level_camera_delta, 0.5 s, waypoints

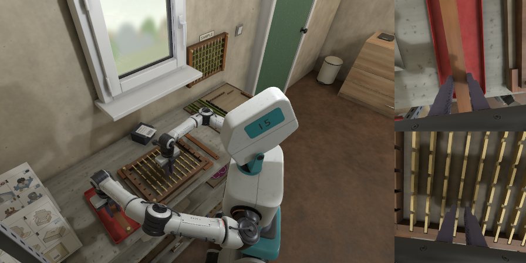R -130 1077 779, 0 100 0, 71 0 71, 18. L -359 1036 527, 0 100 0, 71 0 71, 29. Base. Camera 1147, 2 69 72, 100 -2 0

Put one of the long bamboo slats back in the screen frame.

R588482672500500500500 L500500500500500500471 B500500500
